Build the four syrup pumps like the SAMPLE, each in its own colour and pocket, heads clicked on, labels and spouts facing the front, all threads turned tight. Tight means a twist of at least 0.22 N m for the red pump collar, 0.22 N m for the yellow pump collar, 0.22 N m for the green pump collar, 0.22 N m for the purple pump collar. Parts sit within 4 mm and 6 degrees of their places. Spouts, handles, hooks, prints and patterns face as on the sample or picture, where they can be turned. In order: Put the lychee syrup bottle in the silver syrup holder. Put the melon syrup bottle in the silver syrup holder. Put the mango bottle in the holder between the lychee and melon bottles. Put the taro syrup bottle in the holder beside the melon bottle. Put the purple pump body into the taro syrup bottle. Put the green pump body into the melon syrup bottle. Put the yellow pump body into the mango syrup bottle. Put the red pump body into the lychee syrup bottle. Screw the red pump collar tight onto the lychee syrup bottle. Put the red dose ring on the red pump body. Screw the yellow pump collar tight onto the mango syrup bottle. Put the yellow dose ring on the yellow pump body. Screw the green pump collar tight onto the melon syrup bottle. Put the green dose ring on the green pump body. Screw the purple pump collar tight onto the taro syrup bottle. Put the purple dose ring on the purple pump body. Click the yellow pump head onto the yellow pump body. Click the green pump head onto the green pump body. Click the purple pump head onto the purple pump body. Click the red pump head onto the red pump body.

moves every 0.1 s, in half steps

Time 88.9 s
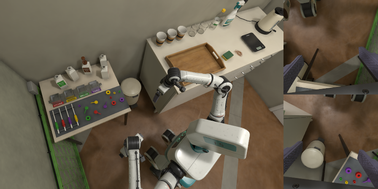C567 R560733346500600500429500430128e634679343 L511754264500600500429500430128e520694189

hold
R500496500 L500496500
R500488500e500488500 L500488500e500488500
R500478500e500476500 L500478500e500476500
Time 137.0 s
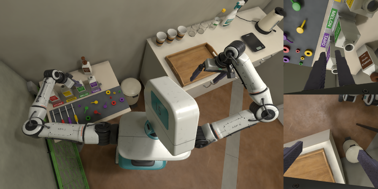C567 R609684350500600500400500502128e652646296 L415764370527593526421506561021e398692278

L483534421492464505500
L482532423493466503500
L483534421493466503500
L485534422495464504500
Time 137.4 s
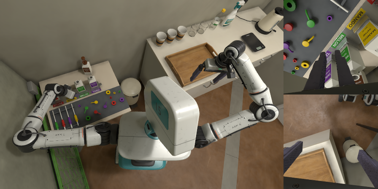C567 R609684350500600500400500502128e652646296 L411771352517595528407506537021e400680264

L483534421495464504500
L483534421498464503500
L482534423498464503500
L482532423498464503500
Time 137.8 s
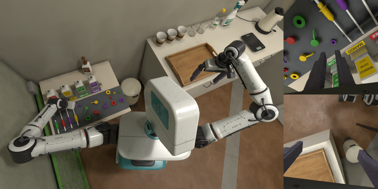C567 R609684350500600500400500502128e652646296 L407779335506595529400503509021e405669255

L484532424501466503500
L483532426501466503500
L483532428501466503500e513486480
L486532432501468503500e509504466
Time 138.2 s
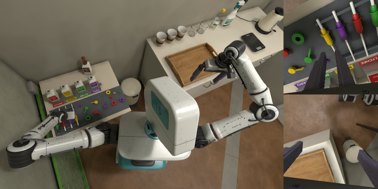C567 R609684350500600500400500502128e652646296 L403786318496595530402501482021e409663251

L485536437503468502500e508526453
L482542442503468502500
L484540457503474502500
L489534472501480503500
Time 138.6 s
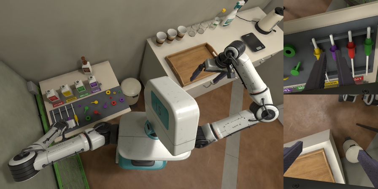C567 R609684350500600500400500502128e652646296 L400794306487594531408501461021e411671240

L494520487
L498506496
L500500500500500500500
hold
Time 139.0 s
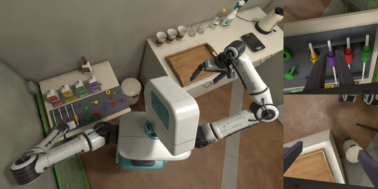C567 R609684350500600500400500502128e652646296 L400797304485594531410500457021e411674238

L500504500
L496526510
L492546516
L492548516
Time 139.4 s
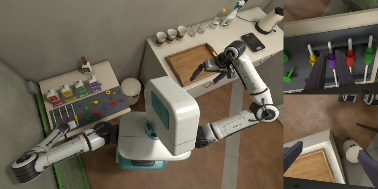C567 R609684350500600500400500502128e652646296 L399802306485594531410500457021e408679239

L494536513500500500488
L497520505
L499506502
hold
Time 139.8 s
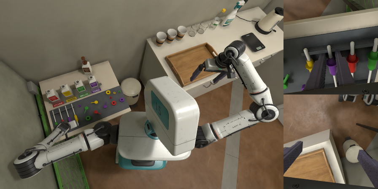C567 R609684350500600500400500502128e652646296 L398808308485594531410500457019e406684242

hold
hold
L500496500
L502474501498504503500
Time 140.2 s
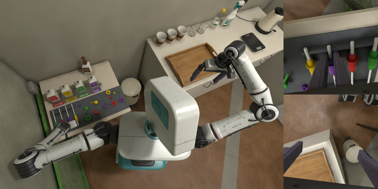C567 R609684350500600500400500502128e652646296 L398806308485594531410500457013e406684242

L501448506496508510500
L505424519491520522500
L510408537484532533500e507470500
L514404546478536538500e496482518
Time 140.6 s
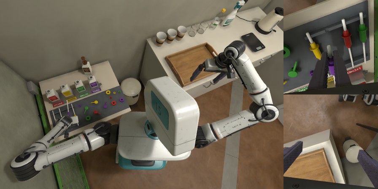C567 R609684350500600500400500502128e652646296 L400789314473593526405479475013e408676241

L516408554476538539500e483496539
L518412558475536536500e474512557
L517418555473532533500e469528565
L517428553474528531500
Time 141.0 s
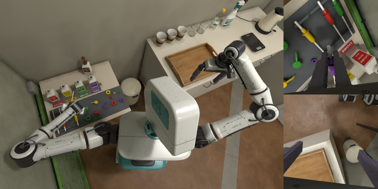C567 R609684350500600500400500502128e652646296 L403770325455587517412453506013e403678251

L516438550476526527500
L516446546479522522500
L514452542480520521500
L511460535482516517500
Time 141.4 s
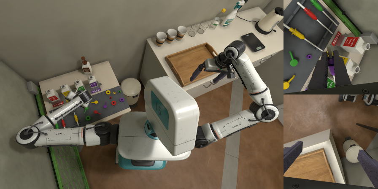C567 R609684350500600500400500502128e652646296 L407758335443581512424442529013e398687268

L510468530484512514500
L509474527486510510500
L507478523488508509500
L507484516491506506500
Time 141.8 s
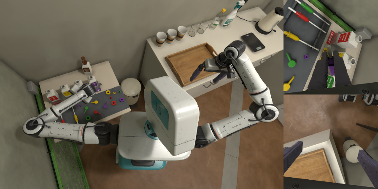C567 R609684350500600500400500502128e652646296 L409753340438578508430440540013e398695280

L504490512495504504500
L504492509495504504500
L504492509495504504500
Re499500502 L504492509495504504500e503494518
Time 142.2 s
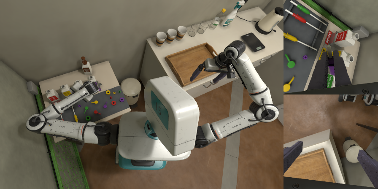C567 R609684350500600500400500502128e652646296 L410751342436576507433440545013e398697285

Re500500500 L504494509496504502500e502482515
Re500500500 L505492510496504502500e503476518
Re500500500 L502490508496504502500e503474518
L499488506497502505500e503476514
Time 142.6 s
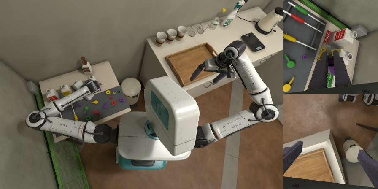C567 R609684350500600500400500502128e652646296 L410749344435575507436440548013e399694289

L499488506497502505500e507480516
L501492506496502502500e504484512
L508488514491506504500e508476529
L513472532482512510500e524452564
